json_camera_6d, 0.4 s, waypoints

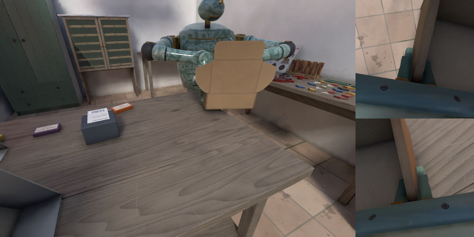R 138 -99 834, 2 100 6, -100 2 -3, 9. L 367 -106 842, 2 100 5, -100 2 -2, 9. Base. Camera 365, -1 -88 -48
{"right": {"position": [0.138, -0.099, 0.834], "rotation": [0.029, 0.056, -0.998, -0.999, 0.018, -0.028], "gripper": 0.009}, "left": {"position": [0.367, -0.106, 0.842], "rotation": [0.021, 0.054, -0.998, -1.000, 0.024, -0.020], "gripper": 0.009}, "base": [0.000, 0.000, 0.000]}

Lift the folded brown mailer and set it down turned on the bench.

{"right": {"position": [0.139, -0.099, 0.834], "rotation": [0.034, 0.061, -0.998, -0.999, 0.022, -0.033], "gripper": 0.000}, "left": {"position": [0.368, -0.105, 0.842], "rotation": [0.024, 0.051, -0.998, -0.999, 0.026, -0.022], "gripper": 0.000}, "base": [0.001, -0.022, 0.018]}
